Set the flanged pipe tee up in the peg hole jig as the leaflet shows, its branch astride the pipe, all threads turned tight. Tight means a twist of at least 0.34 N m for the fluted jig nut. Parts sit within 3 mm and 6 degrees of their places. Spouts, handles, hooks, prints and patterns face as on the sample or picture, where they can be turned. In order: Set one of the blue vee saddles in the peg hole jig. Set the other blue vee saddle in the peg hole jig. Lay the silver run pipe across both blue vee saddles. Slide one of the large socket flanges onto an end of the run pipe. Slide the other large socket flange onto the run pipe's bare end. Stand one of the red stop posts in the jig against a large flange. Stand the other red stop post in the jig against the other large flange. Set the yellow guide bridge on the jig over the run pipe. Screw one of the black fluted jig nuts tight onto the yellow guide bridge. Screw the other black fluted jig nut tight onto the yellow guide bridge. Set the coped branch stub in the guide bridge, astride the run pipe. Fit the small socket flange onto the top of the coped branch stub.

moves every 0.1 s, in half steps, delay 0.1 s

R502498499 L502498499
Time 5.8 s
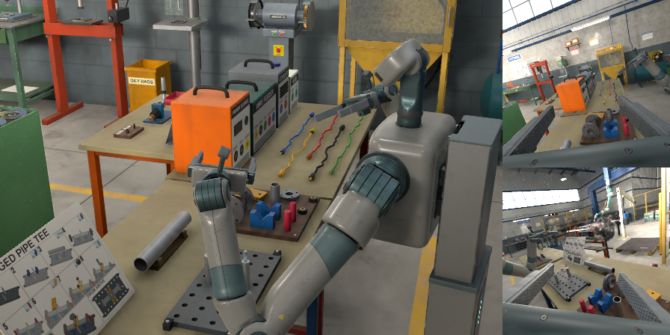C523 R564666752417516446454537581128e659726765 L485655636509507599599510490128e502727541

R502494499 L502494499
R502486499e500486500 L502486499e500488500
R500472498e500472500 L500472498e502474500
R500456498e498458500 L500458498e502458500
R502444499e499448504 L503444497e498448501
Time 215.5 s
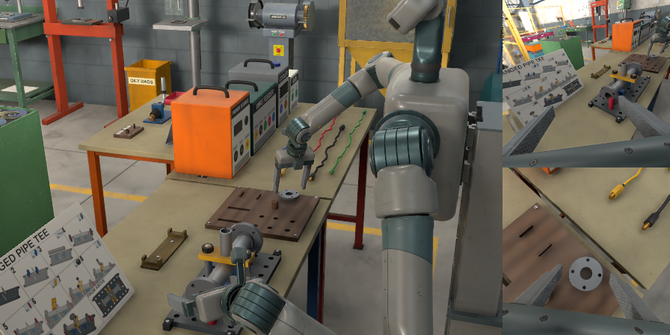C523 R534740768490594532595500530094e610628759 L476683524458541581589500546128e572705477

R502530499
R502516499
hold
hold
hold
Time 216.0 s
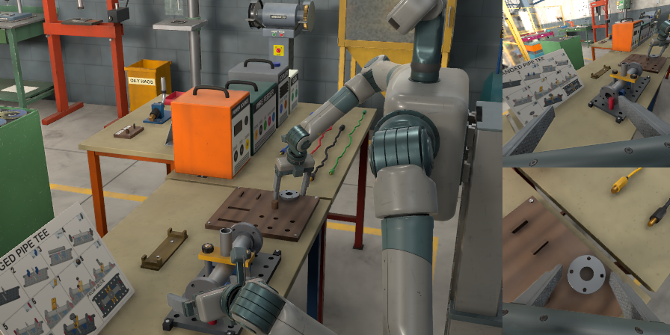C523 R534745768490594533595500530094e608631758 L476683524458541581589500546128e572705477

R500496500500500500460
R500496500500500500460
R500496498500500500460
R502498499500500500490
R502498499500500500490
R502498499500500500490
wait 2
R502484499
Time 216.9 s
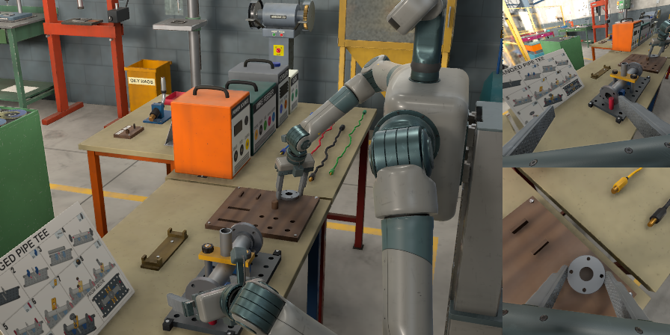C523 R534745768490594533595500530074e608631758 L476683524458541581589500546128e572705477

R501468496
R493440484500494500500
R486422462500488500500
R473422430500476500500e503476503
R462436399500466500500e481482502
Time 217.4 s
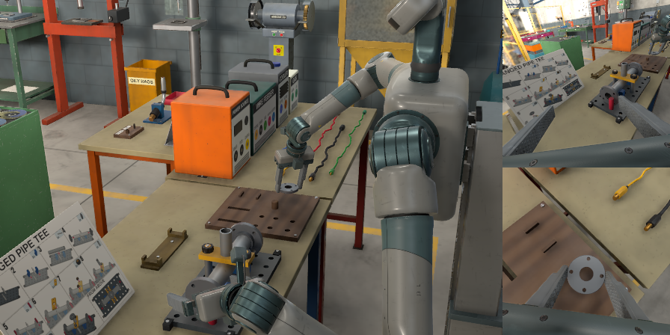C523 R533735764488594532594500534074e611628759 L476683524458541581589500546128e572705477

R454452380500458500500
R450458373500454500500
R450462371500454500500
R453462370500454502500
R453462370500454502500e434496493
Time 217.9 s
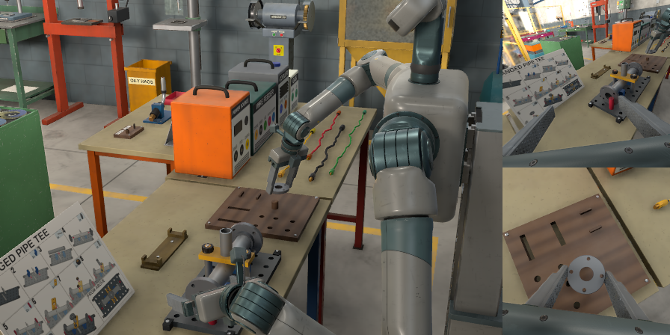C523 R522725738479594527578499562074e604626759 L475683524458541581589500546128e572705477

R453462370500454502500e423494488
R453462370498454500500e413492484
R453462370498454500500e414496482
R454462370498454500500e409494477
R454460370500454500500e402492471
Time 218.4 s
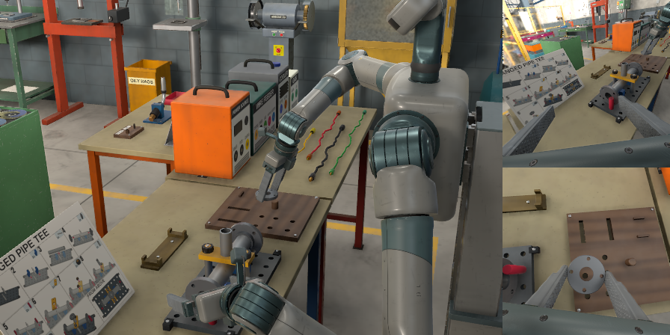C523 R510717706470594517548500587074e584625755 L475684524458541581589500546128e572705477

R454462372500456500500e401488468
R454462370500456500500e398490462
R454462370500454502500e399486456
R456462371500454502500e399480450
R456460371500454502500e400480444
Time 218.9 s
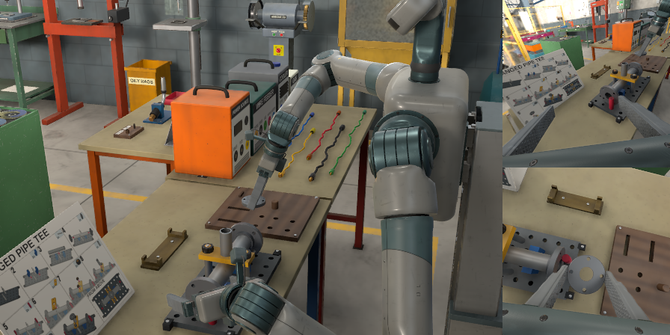C523 R501710680466594507519499598074e565623748 L475684524458541581589500546128e572705477

R456460371498454500500e400476435
R456462371498454500500e406478435
R456462371498454500500e408472429
R458460371500456502500e413474426
R460462373500456502500e418472421
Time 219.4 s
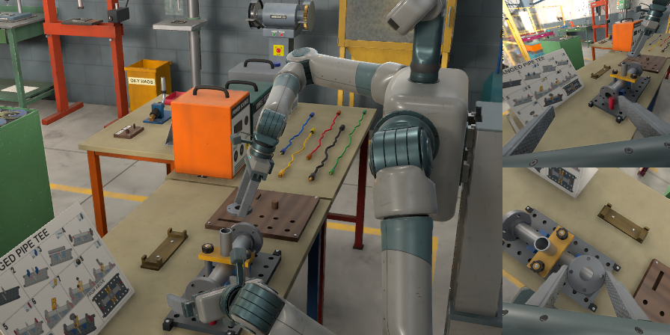C523 R490701648467594493480500598074e540617731 L475684524458541581589500546128e572705477

R462466380500458502500e426478421
R466474391498462501500e440482432
R477490425498472501500
R487506458498484501500
R499514487500494500500
